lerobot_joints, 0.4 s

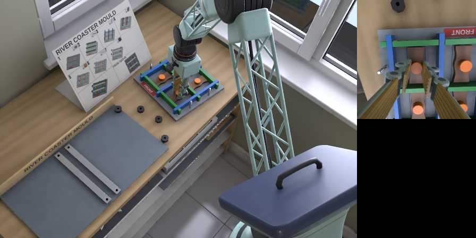R joints 29 44 107 0 29 -100, 687 -360 857, 0 0 -100, 95 -31 0, 26. Torso joints 121. Camera 72 567 2289, 30 -47 -83, -76 -65 9
{"j1.pos": 28.7, "j2.pos": 43.9, "j3.pos": 107.4, "j4.pos": -0.2, "j5.pos": 28.6, "j6.pos": -100.4, "grip.pos": 15, "t1.pos": 121.1}

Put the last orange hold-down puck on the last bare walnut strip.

{"j1.pos": 28.7, "j2.pos": 43.9, "j3.pos": 107.5, "j4.pos": -0.2, "j5.pos": 28.5, "j6.pos": -100.4, "grip.pos": 22, "t1.pos": 121.1}
